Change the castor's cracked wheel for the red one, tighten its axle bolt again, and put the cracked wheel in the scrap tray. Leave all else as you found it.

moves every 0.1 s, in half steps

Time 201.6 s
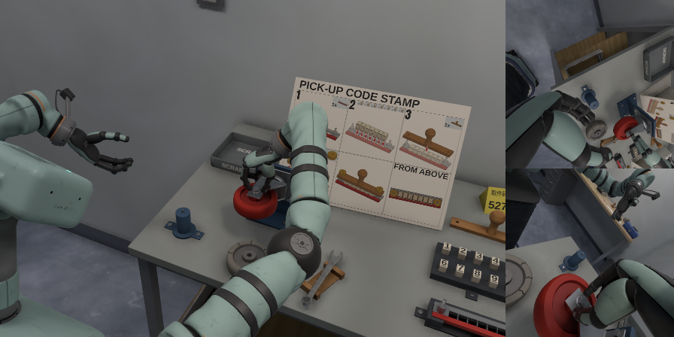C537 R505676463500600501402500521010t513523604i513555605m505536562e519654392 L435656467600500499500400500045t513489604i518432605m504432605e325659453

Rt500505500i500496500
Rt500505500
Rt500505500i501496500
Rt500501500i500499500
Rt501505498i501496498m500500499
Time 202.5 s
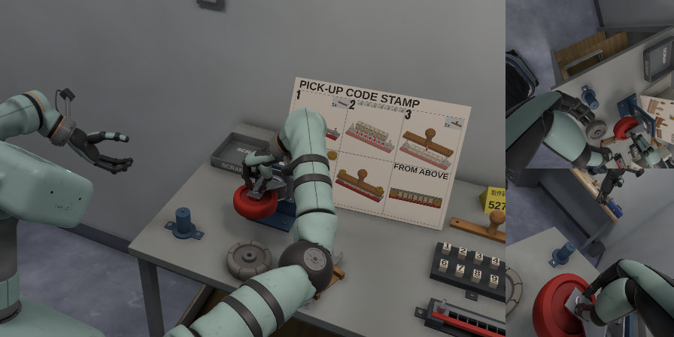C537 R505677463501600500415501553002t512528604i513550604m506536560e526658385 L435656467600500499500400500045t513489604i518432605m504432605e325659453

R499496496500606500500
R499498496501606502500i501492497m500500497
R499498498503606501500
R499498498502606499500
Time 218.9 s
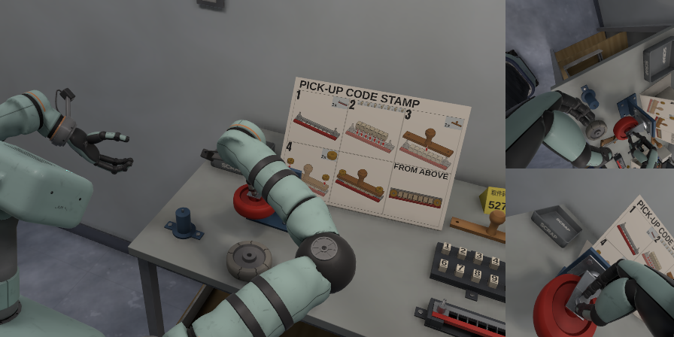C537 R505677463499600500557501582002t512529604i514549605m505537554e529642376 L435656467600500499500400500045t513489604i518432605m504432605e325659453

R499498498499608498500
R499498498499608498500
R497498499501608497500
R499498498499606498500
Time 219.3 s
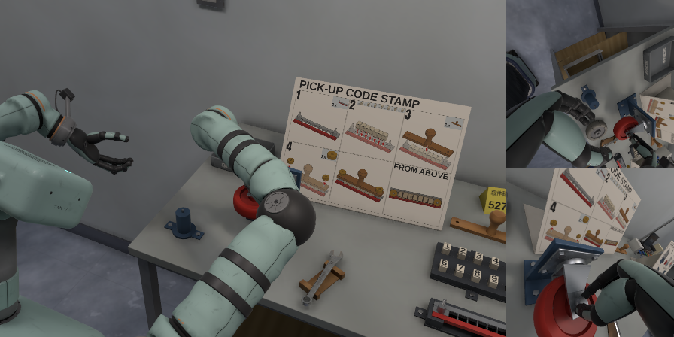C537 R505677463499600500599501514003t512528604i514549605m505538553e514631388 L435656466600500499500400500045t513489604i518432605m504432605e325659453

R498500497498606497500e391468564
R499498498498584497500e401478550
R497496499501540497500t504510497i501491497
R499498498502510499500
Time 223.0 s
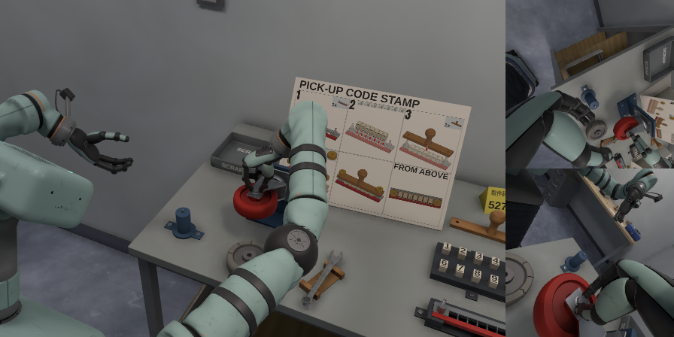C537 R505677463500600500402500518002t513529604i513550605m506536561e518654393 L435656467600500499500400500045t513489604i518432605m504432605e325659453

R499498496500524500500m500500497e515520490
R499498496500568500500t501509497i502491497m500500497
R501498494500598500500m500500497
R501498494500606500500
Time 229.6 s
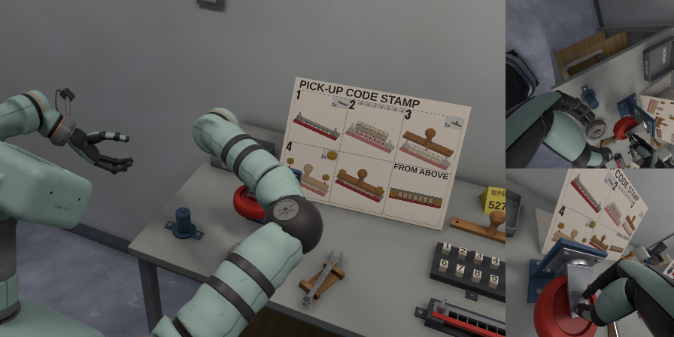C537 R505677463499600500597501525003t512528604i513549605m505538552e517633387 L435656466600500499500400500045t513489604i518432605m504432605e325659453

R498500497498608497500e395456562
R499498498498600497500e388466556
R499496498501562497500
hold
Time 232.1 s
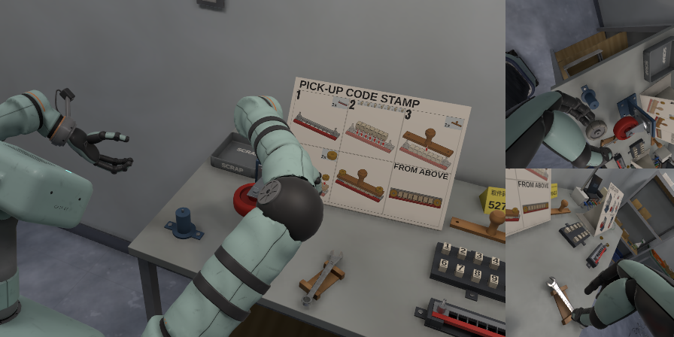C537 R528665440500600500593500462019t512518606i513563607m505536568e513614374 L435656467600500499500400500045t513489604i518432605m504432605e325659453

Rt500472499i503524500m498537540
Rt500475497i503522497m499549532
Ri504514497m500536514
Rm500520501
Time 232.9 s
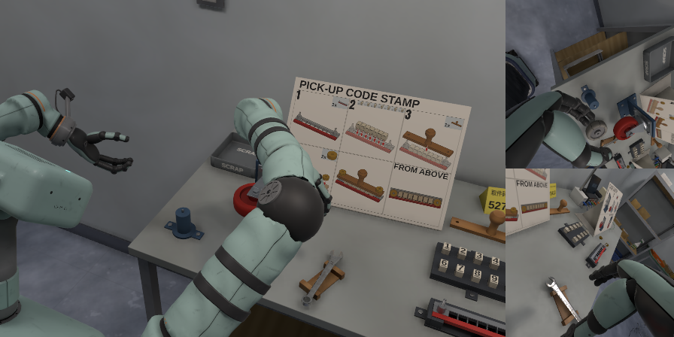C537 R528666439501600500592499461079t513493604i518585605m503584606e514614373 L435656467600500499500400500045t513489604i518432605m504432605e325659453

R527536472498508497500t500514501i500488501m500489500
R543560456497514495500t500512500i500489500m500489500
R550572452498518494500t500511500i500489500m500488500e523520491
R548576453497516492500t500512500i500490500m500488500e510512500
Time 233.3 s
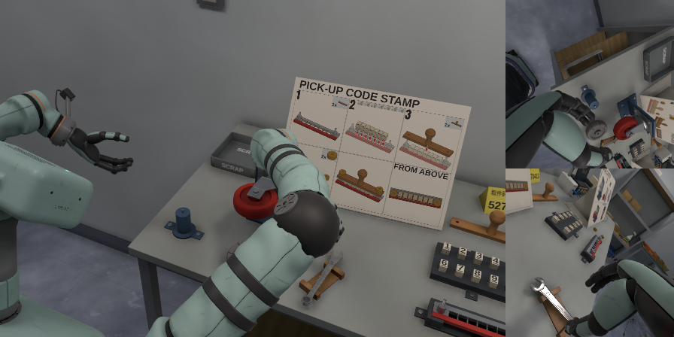C537 R538680430505600498587495451049t513508605i518570606m503569606e519617370 L435656467600500499500400500045t513489604i518432605m504432605e325659453

R536572464497512495500t500512500i500489500m500488500e506514508
R517568479t500511500i500489500m500495500e506520515
R506558491t500505500i500494500m500494500e503520519
R502544496t500503500i500496500m500496500
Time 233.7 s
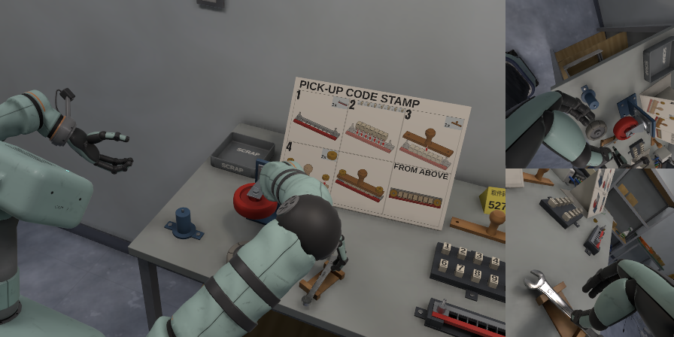C537 R542695427506600496585493448028t512519605i517559606m503560606e520620372 L435656467600500499500400500045t513489604i518432605m504432605e325659453

R499528496t500502499i500496499m500498499
Rt501514496i500489497m500495498
Rt500501500i500498500m500499500
R499496498t501508498i500495499m500496499
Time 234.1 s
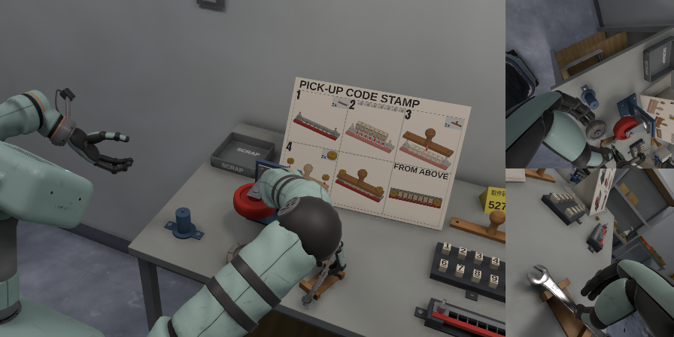C537 R542698426506600497585493448016t513525603i518553605m503556605e520622373 L435656466600500499500400500045t513489604i518432605m504432605e325659453

Rt500495502i500505501m500501501
hold
Ri500505501
R500498500
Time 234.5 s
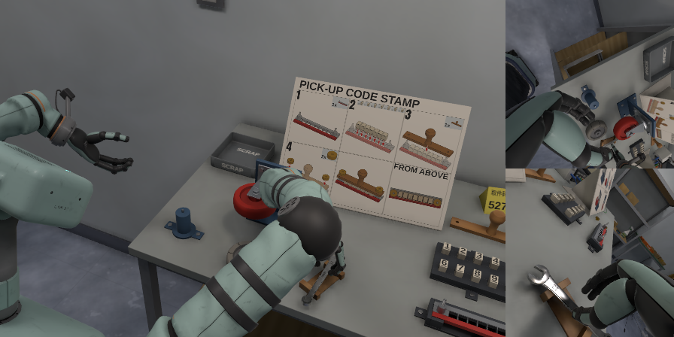C537 R542698426506600497585493448022t513522605i518556605m503557605e520622373 L435656467600500499500400500045t513489604i518432605m504432605e325659453

hold
hold
hold
R499508496
R499522496
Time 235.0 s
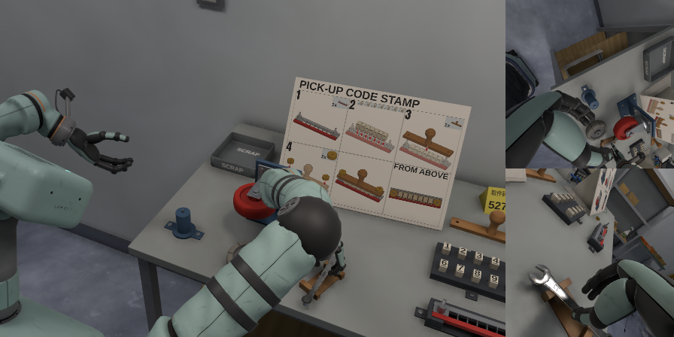C537 R542699427506600497585493448023t513522605i518557605m503557605e521622373 L435656467600500499500400500045t513489604i518432605m504432605e325659453

R501526497499502498500e493510519
R499524496e492508520
R499512496500500500500e496506512
hold
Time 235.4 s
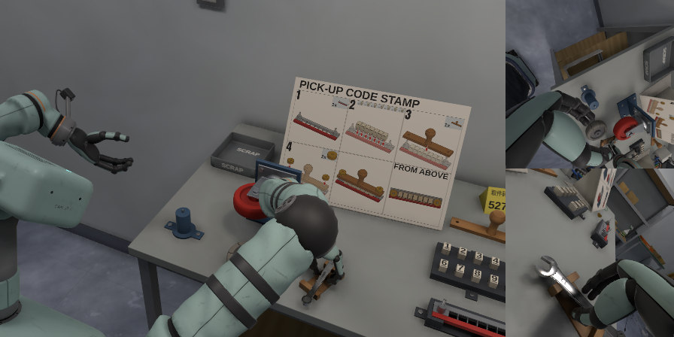C537 R542704426506600496585492448023t513522605i518557605m503557605e520623376 L435656467600500499500400500045t513489604i518432605m504432605e325659453

hold
hold
Rt500504500i500497500m500497500
R499498498t500507500i500495500m500495500
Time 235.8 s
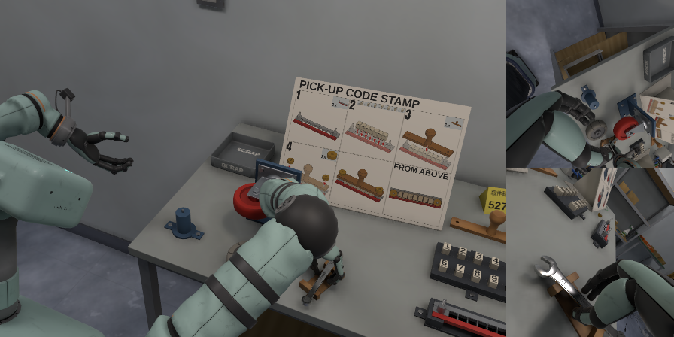C537 R542704426506600496585493448019t513523605i518555605m503555605e520623376 L435656467600500499500400500045t513489604i518432605m504432605e325659453

R499498498501498502500i500495500m500495500
Rt500506500i500495500m500495500
Rt500506500i500495500m500495500
R499496498t500502499i500499499m500499499
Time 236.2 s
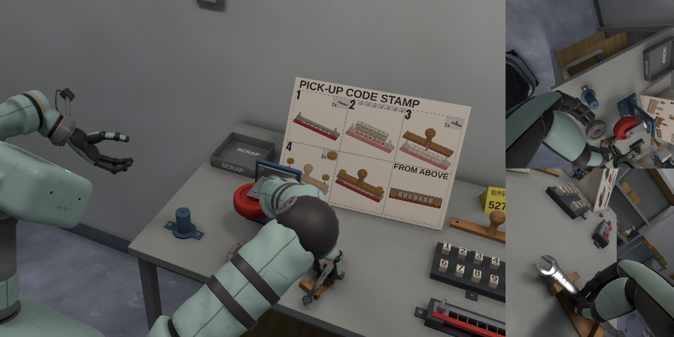C537 R542704426506600496586493449011t513528606i518551606m503551606e520623375 L435656466600500499500400500045t513489604i518432605m504432605e325659453

Rt500506498i500497499m500499499
Rt501510496i500494498m500497498
Rt501511496i500493498
Rm500496498
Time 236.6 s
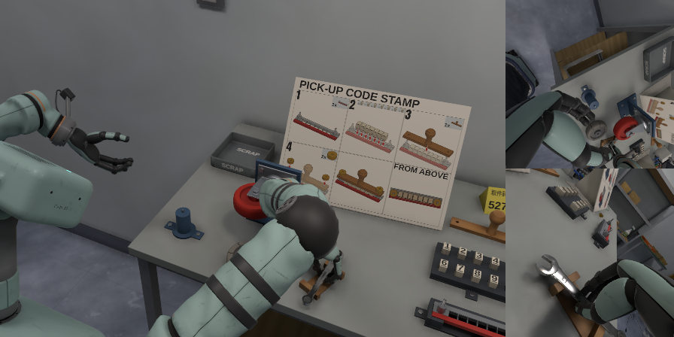C537 R542704426506600496585493449009t513529604i518551606m503551605e520623375 L435656467600500499500400500045t513489604i518432605m504432605e325659453

hold
Rt501510497
hold
hold
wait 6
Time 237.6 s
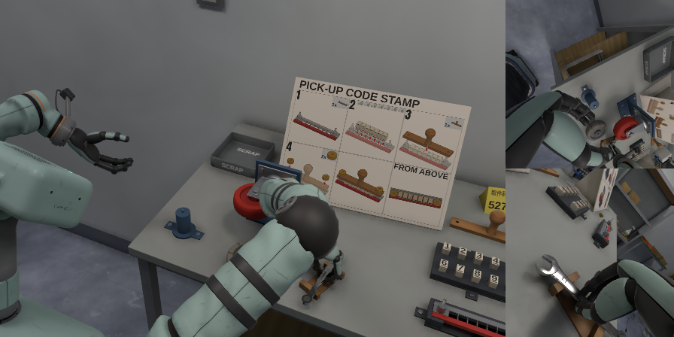C537 R542704426506600496585493449009t513529604i518551605m503551605e520623375 L435656467600500499500400500045t513489604i518432605m504432605e325659453

R499492498
R499490498
R501488497
R501488497
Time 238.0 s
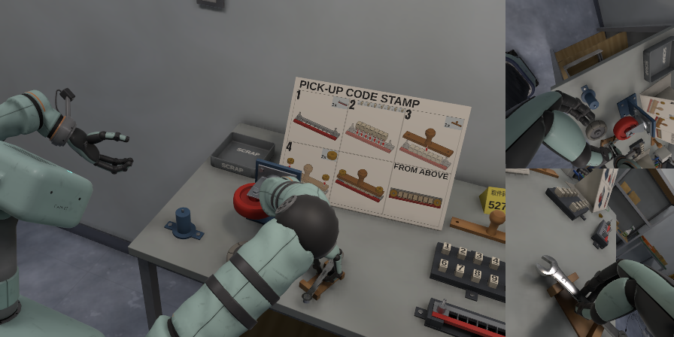C537 R542703426506600497585493449009t513529604i518551605m503551605e520623375 L435656467600500499500400500045t513489604i518432605m504432605e325659453

hold
hold
hold
R498480497
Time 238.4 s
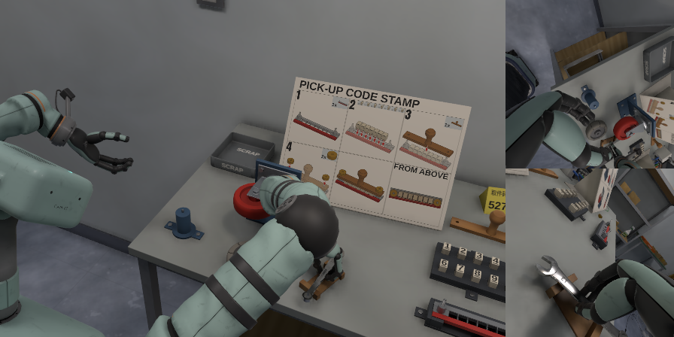C537 R542702426506600496585493449009t513529604i518551605m503551605e520623375 L435656467600500499500400500045t513489604i518432605m504432605e325659453

R496458498
R491432501
R486412505502500503500
R481396508503500505500e484470484
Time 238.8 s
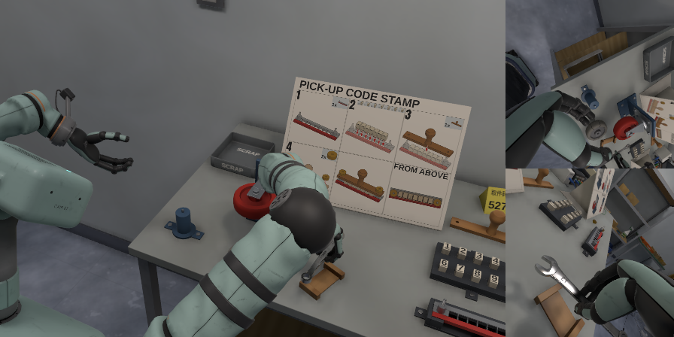C537 R540686427504600498586496448009t513529604i518551605m503551605e517616371 L435656467600500499500400500045t513489604i518432605m504432605e325659453

R475390510503500505500e487476485
R467406515503492505500e486480493
R462430519503482505500
R464458515502466503500
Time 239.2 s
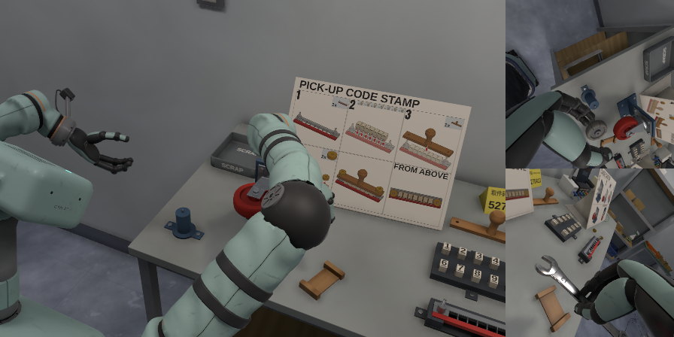C537 R532668431500600501591500458009t513529604i518551605m503551605e515611367 L435656467600500499500400500045t513489604i518432605m504432605e325659453

R467478512503450501500
R472488512503444501500
R470492513503444501500
R466496514503444501500
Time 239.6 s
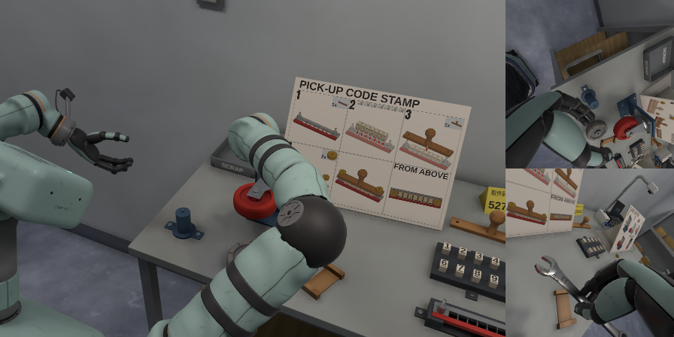C537 R526667435500600502600500499009t513529604i518551605m503551605e519612362 L435656466600500499500400500045t513489604i518432605m504432605e325659453

R464498515503444501500
R464500515504444502500
R462500516504442502500
R462500516503442501500
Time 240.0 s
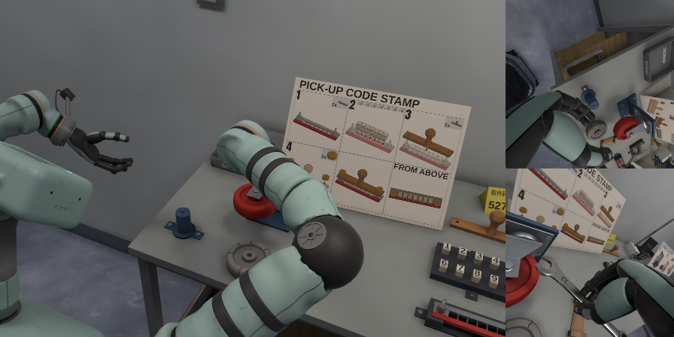C537 R517667439498600504591500541009t513529604i518551605m503551605e524617357 L435656467600500499500400500045t513489604i518432605m504432605e325659453

R465502516501444502500
R465502516502444503500
R462500516504442502500
R462500516504442502500
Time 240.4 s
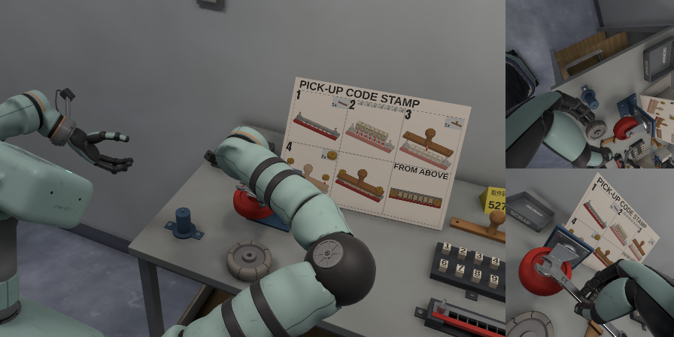C537 R509668443496600504565499576009t513529604i518551605m503551605e529622355 L435656467600500499500400500045t513489604i518432605m504432605e325659453

R462500516504444502500
R465502516504444502500
R464502517502442503500
R464502517502442503500
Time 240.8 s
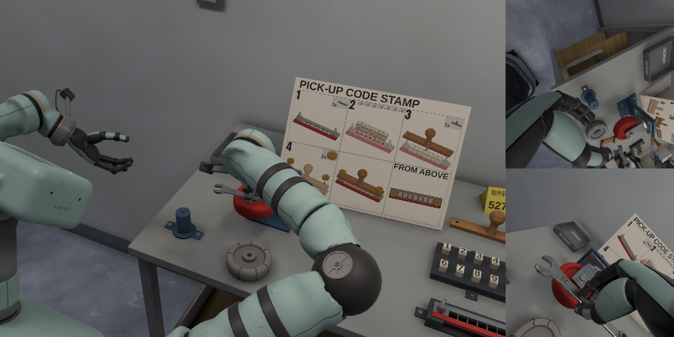C537 R501668447494600503526498596009t513529604i518551605m503551605e531627355 L435656467600500499500400500045t513489604i518432605m504432605e325659453

R464502517504444502500
R462500516504444502500
R462500516502442503500
R464502517501442502500
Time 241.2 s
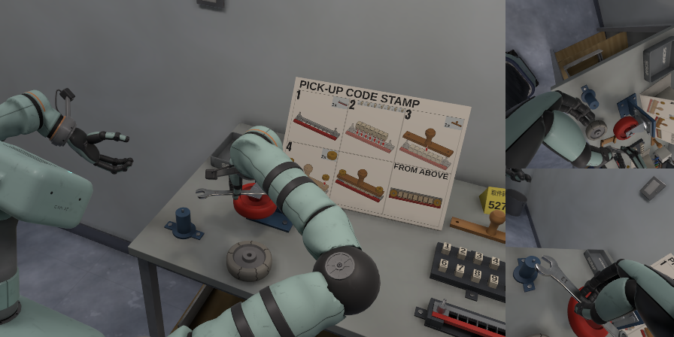C537 R493669451492600502483497598009t513529604i518551605m503551605e533632359 L435656466600500499500400500045t513489604i518432605m504432605e325659453

R465504516501446502500
R473506514502456503500e496522534
R480510509504466502500e497516524
R488516503503482501500e498514518
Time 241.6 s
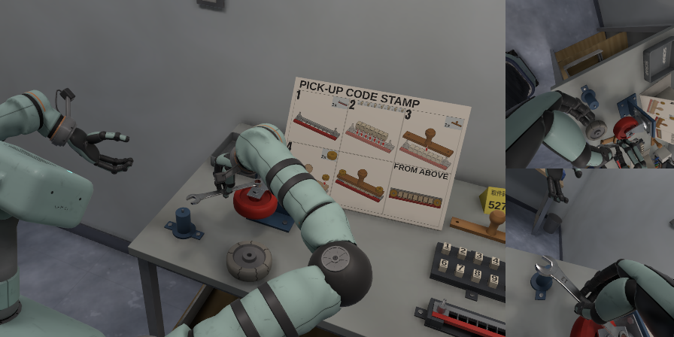C537 R488672454491600501454495588009t513529604i518551605m503551605e532636366 L435656467600500499500400500045t513489604i518432605m504432605e325659453

R494520499
R498512497
R498502497500500500500
hold
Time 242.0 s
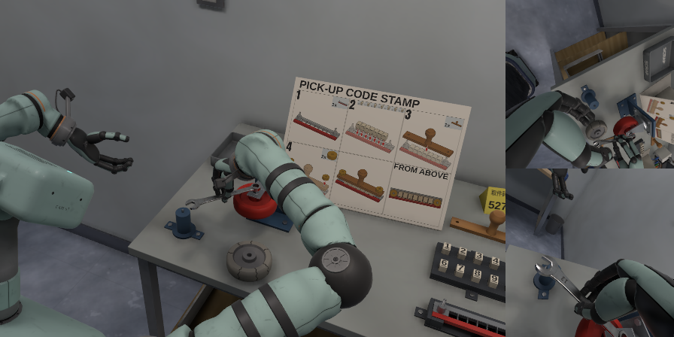C537 R487674454491600501453495588009t513529604i518551605m503551605e532637366 L435656467600500499500400500045t513489604i518432605m504432605e325660453

R499496498
hold
R501498497
hold
R501498497501500497500
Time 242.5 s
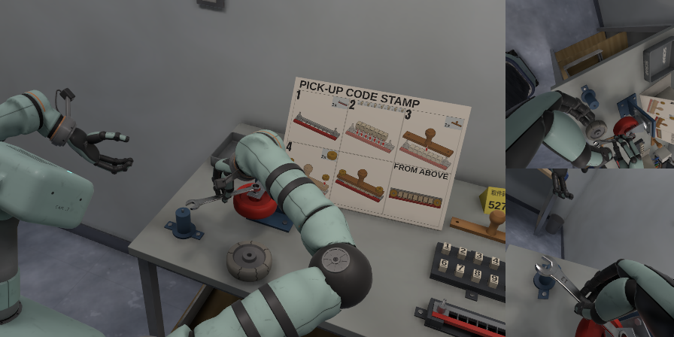C537 R487675454491600501453495588009t513529604i518551605m503551605e532638366 L435656467600500499500400500045t513489604i518432605m504432605e325660453

hold
R498498497
R498500497
R499500496500496500500
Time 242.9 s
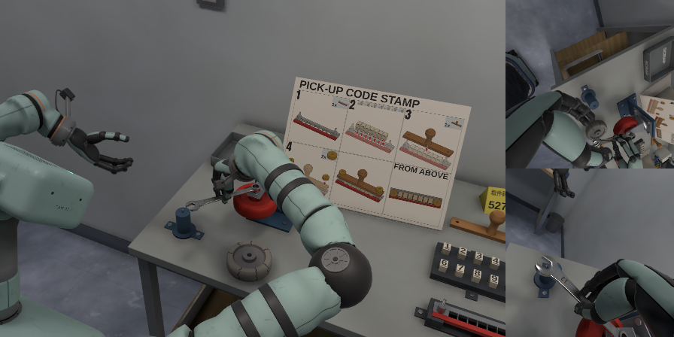C537 R487675454492600501453495588009t513529604i518551605m503551605e532637366 L435656467600500499500400500045t513489604i518432605m504432605e325660453

R501498494
R499498498500502500500
R497498502500508500500
R498500501500504500500
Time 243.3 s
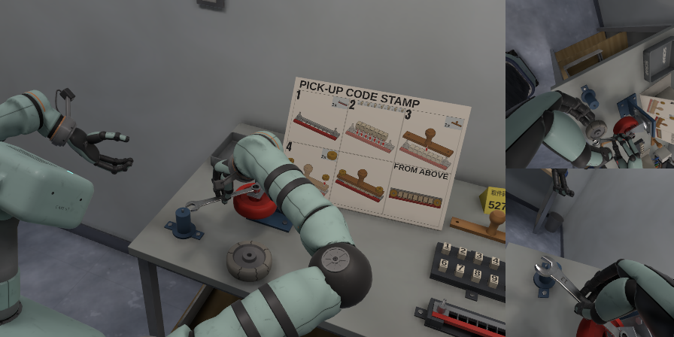C537 R487676454492600501454495589009t513529604i518551605m503551605e532638366 L435656467600500499500400500045t513489604i518432605m504432605e325660453

R501502497500498500500
R499502496
R499502496
R499502496502498496500
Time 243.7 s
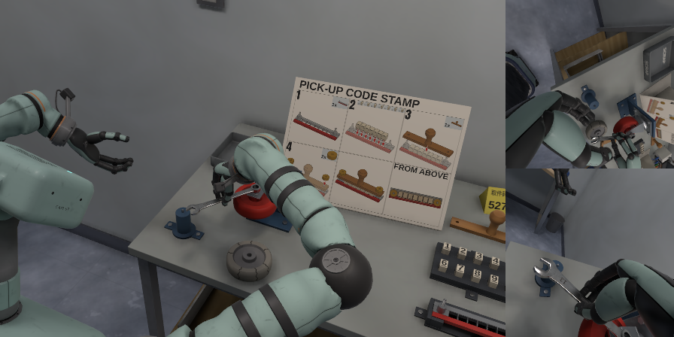C537 R487677454492600501453495588009t513529604i518551605m503551605e533638366 L435656467600500499500400500045t513489604i518432605m504432605e325660453

R498504497506498491500
R496504498507500488500
R498504497507500488500
R498500497504500492500
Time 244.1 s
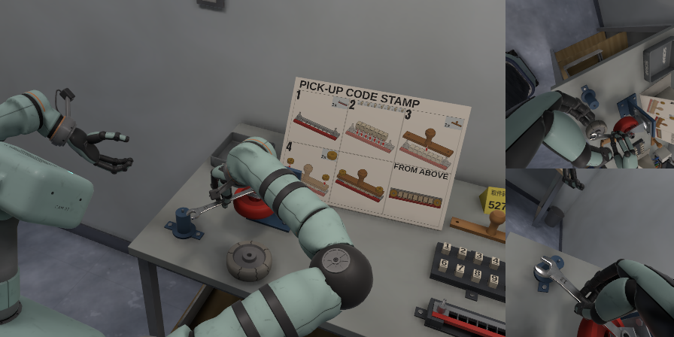C537 R487678454501600506452495588009t513529604i518551605m503551605e533638366 L435656467600500499500400500045t513489604i518432605m504432605e325660453

hold
hold
hold
R502484499493500514500
R504474499486502526500
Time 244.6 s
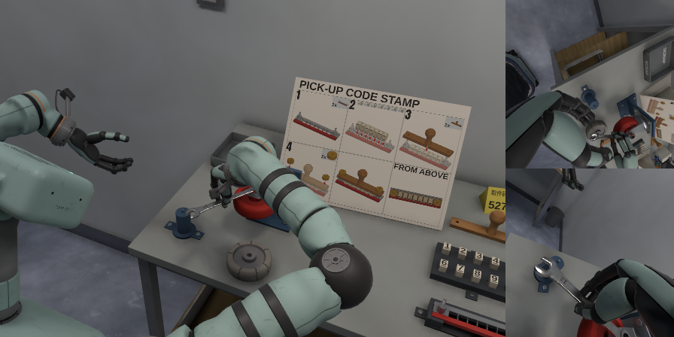C537 R487677454497600504452495588009t513529604i518551605m503551605e533638366 L435656467600500499500400500045t513489604i518432605m504432605e325660453

R504480499489502520500
R502492499
hold
R498498497
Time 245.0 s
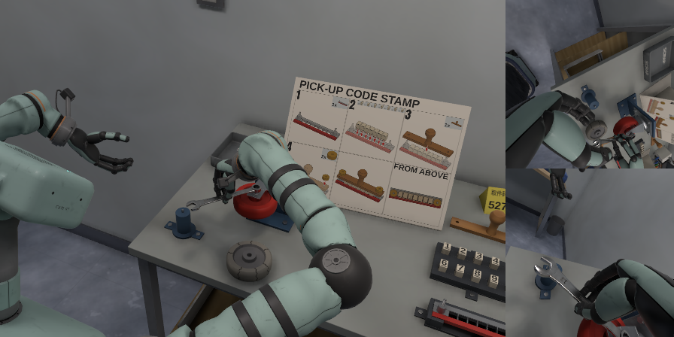C537 R488675454488599499454496588009t513529604i518551605m503551605e533638367 L435656467600500499500400500045t513489604i518432605m504432605e325660453

R499500496502496499500
R501500494500494500500
R500498500500502500500
R496498505501510502500
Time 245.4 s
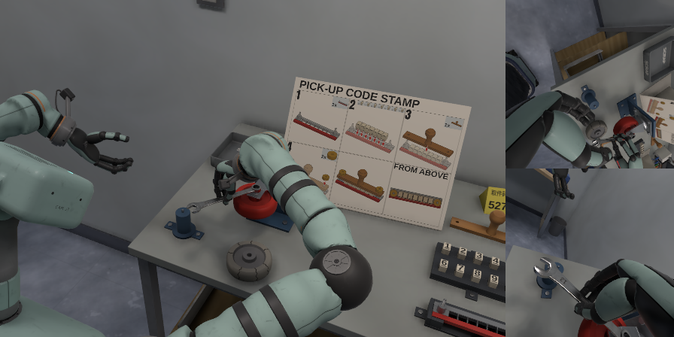C537 R488676454488599499453495588009t513529604i518551605m503551605e533639367 L435656467600500499500400500045t513489604i518432605m504432605e325660453

R496498501500506500500
R499500496500498500500
R501500494500496500500
R499502496502498499500
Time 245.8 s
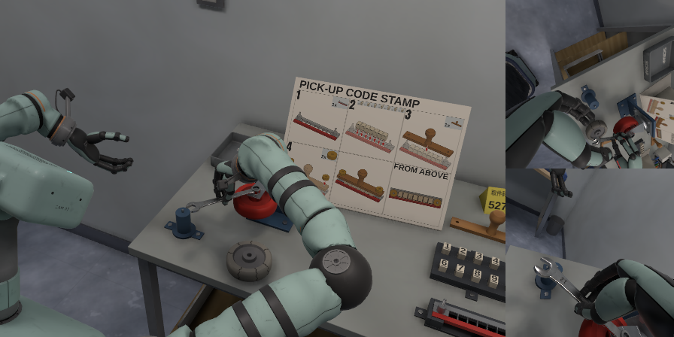C537 R488676454488599499454495588009t513529604i518551605m503551605e533639367 L435656467600500499500400500045t513489604i518432605m504432605e325660453

R498504497504500495500
R498504497505500489500
R498504497507500488500
R498504497505500489500
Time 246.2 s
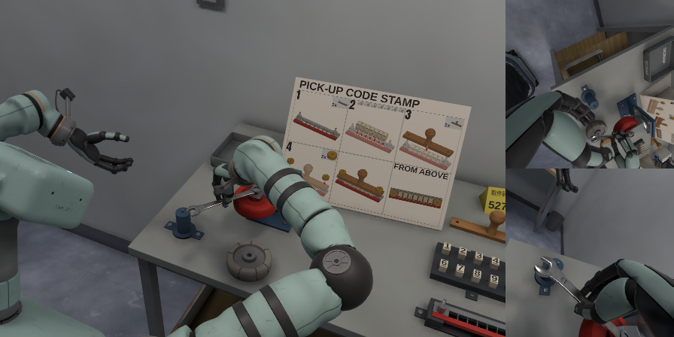C537 R487678454494600503453495588009t513529604i518551605m503551605e533639366 L435656467600500499500400500045t513489604i518432605m504432605e325660453

R498500497503500493500
hold
hold
Rt501508498i500495499m500497499
Rt500503500i500498500m500499500
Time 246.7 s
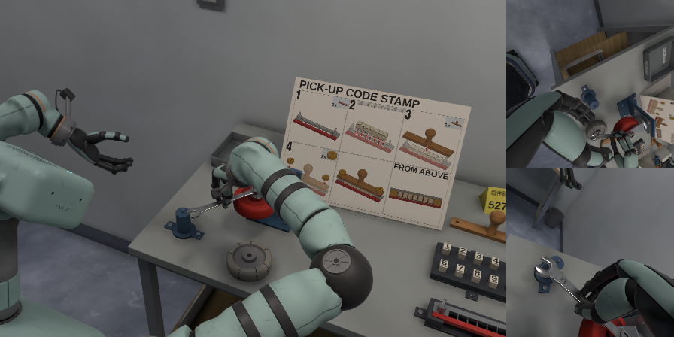C537 R487679454497600504453495588009t513529604i518551606m503551605e533638366 L435656467600500499500400500045t513489604i518432605m504432605e325660453

Rt500499500i500501500m500501500
R499498498i500501500m500501500
Rt500499499i500502499m500502499
Rt500498500i500503500m500503500
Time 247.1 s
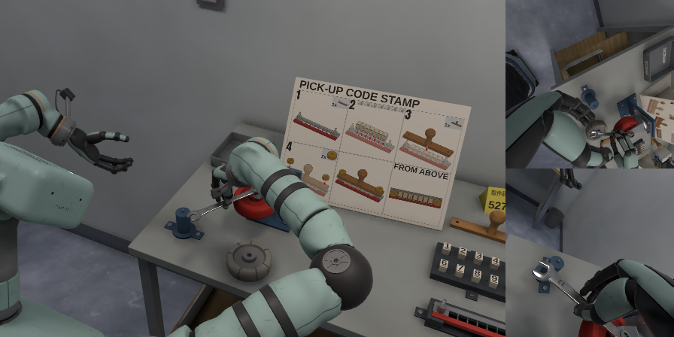C537 R487679454497600504453495588012t513527605i518552606m503552605e533638366 L435656467600500499500400500045t513489604i518432605m504432605e325660453

Rt500497500i500504500m500503500
Rt500497500
Ri500501500
hold
Ri499500500
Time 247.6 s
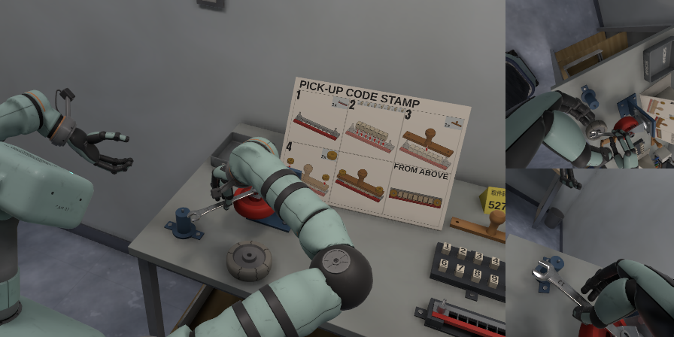C537 R487679454497600504453495588019t513524604i518556606m503555605e533638366 L435656467600500499500400500045t513489604i518432605m504432605e325660453

R497500495499500498500
R494504495
R494506495499500498500
R493506493496502498500
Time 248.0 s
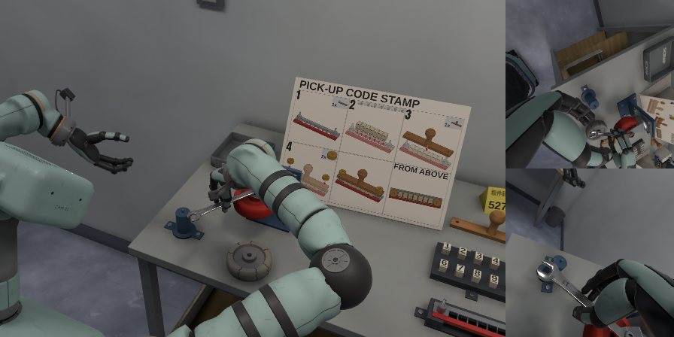C537 R486680453499600503453497588019t513524604i517556606m503555605e533638366 L435656467600500499500400500045t513489604i518432605m504432605e325660453

R491506494
R492506496498500497500
R492506496
R493502497497504499500
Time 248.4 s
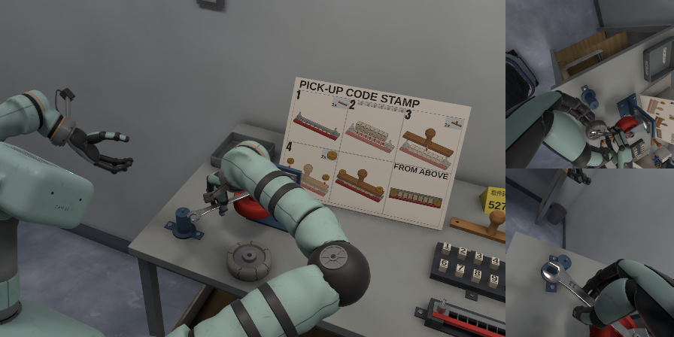C537 R485682453500600500454500589019t513524604i517556606m503555605e532638367 L435656467600500499500400500045t513489604i518432605m504432605e325660453

R494500502498510501500
R495498506500512500500e489486512
R496496508500512500500e489486512
R496496508502514499500e490492514
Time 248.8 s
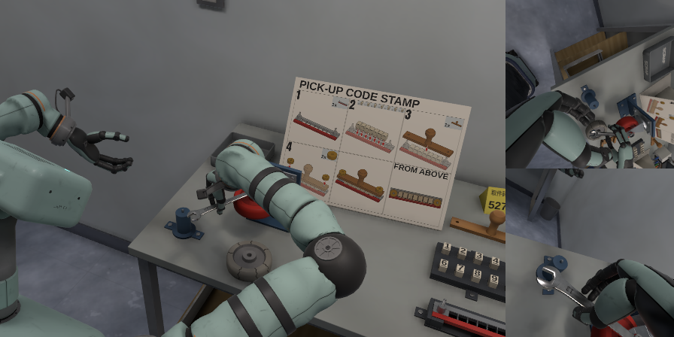C537 R484682454500600500463500593020t513523604i517556606m503555605e530635369 L435656466600500499500400500045t513489604i518432605m504432605e325659453

R495498506502514499500e492496513
R496496508500512500500e492496513
R497496509500514500500e490496517
R494496509500514500500
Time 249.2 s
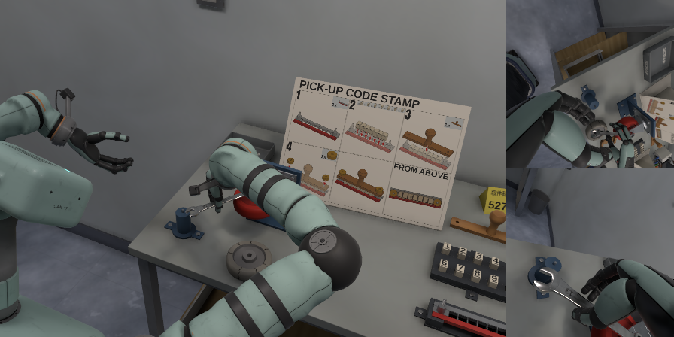C537 R483682457500600500473500596021t513521605i517556606m503555605e529634371 L435656467600500499500400500045t513489604i518432605m504432605e325659453

R494498509500512500500
R497498509500514500500t500503500
R498496508502514499500
R497496509502512499500t500504499
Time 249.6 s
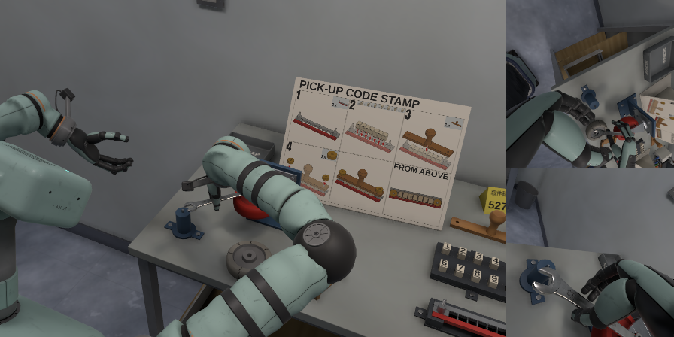C537 R483682459500600500482500598023t512520605i517556606m503555605e527632373 L435656466600500499500400500045t513489604i518432605m504432605e325659453

R497498509500514500500t501505499
R498498511500514500500t501506499
R498498511500512500500
R498498511500512500500t501507499
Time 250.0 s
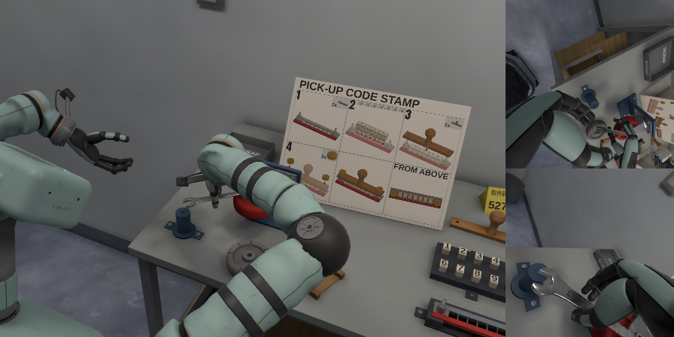C537 R482682461500600500492500600023t512520605i517556606m503555605e525631375 L435656466600500499500400500045t513489604i518432605m504432605e325659453

R498498511500514500500
R499498513500514500500t501508499
R499498513500514500500t501509499
R499498513499514498500
